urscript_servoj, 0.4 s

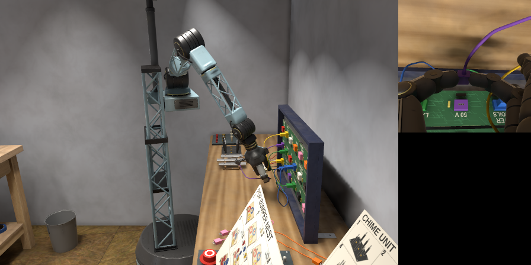R joints 90 62 27 101 -12 12 -144, 395 -620 95, 38 -4 -92, 22 97 5, 14, tips 0 -21 157, 30 94 176, 0 16 159, -30 95 176. Torso joints 749. Base. Camera -141 -1966 753, 16 95 -28, 98 -18 -5
servoj([1.5717, 1.0896, 0.4734, 1.7670, -0.2009, 0.2092, -2.5127])
rq_move(232)
set_thumb([0.000, -0.021, 0.157])
set_index([0.030, 0.094, 0.176])
set_middle([0.000, 0.016, 0.159])
set_ring([-0.030, 0.095, 0.176])
set_torso([0.749])
set_base([0.000, 0.000, 0.0000])

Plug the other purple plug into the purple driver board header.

servoj([1.5544, 1.0950, 0.4698, 1.7518, -0.1954, 0.2097, -2.5062])
rq_move(255)
set_thumb([0.000, -0.011, 0.152])
set_middle([0.000, 0.001, 0.152])
set_torso([0.750])
set_base([0.000, 0.000, 0.0004])
